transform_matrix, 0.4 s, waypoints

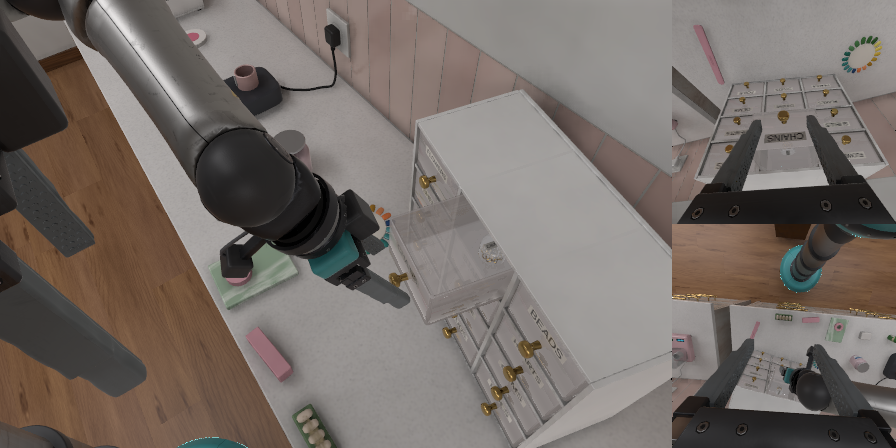R 248 -125 539, 0 0 -100, 0 100 0, 80. L 462 -81 288, 46 -11 -88, 24 97 0, 60. Camera 306 -290 738, 26 53 -81, 84 -54 -8
right matrix: -1.000 0.000 0.003 0.248 0.000 1.000 0.000 -0.125 -0.003 0.000 -1.000 0.539; gripper: 0.080
left matrix: -0.854 0.238 0.462 0.462 0.211 0.971 -0.110 -0.081 -0.475 0.003 -0.880 0.288; gripper: 0.060

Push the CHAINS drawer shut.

left matrix: -0.854 0.237 0.463 0.504 0.210 0.971 -0.110 -0.091 -0.476 0.003 -0.880 0.289
